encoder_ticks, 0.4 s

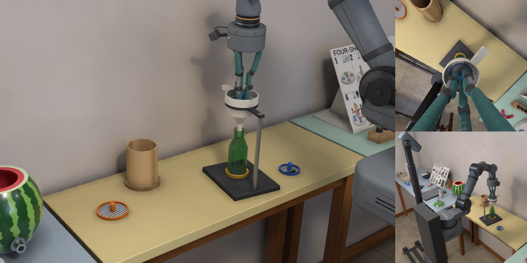R joints 4 -14 31 85 -22 74 95, 621 57 256, 3 -1 -100, 97 -26 3, 13. Torso joints 875. Base. Camera -462 1057 813, 72 -56 -41, -61 -79 3
2093,1886,2397,3015,1801,2890,3129,13,875,0,0,2048

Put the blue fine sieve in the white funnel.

2094,1885,2404,3030,1810,2862,3139,7,875,0,0,2048
